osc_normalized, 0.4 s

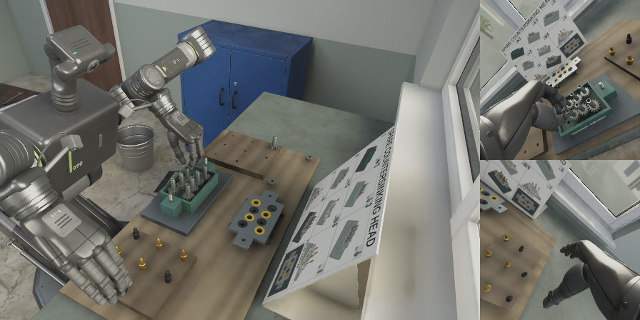R 550 -354 166, 0 0 -100, 100 -1 0, 96, tips 15 -12 123, 21 106 124, 4 106 125, -13 107 122, -28 104 102. L 487 18 115, 7 1 -100, -100 2 -7, 11, tips 15 -34 125, 24 -62 126, 7 -57 125, -10 -41 61, -21 -40 56. Base. Camera 875 -550 633, -31 74 -60, 91 42 5

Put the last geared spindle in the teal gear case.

[0.000, 0.003, 0.001, 0.000, 0.000, 0.000, -1.00, 0.000, 0.000, 0.000, 0.000, 0.000, 0.000, 0.000, 0.000, 0.000, 0.000, 0.000, 0.000, 0.000, 0.000, 0.000, 0.241, 0.478, 0.042, -0.007, 0.028, -0.014, 0.59, 0.000, 0.011, 0.000, -0.006, -0.002, 0.002, 0.000, -0.019, 0.000, 0.000, 0.004, 0.016, -0.002, 0.003, 0.016, 0.000, 0.000, 0.000]
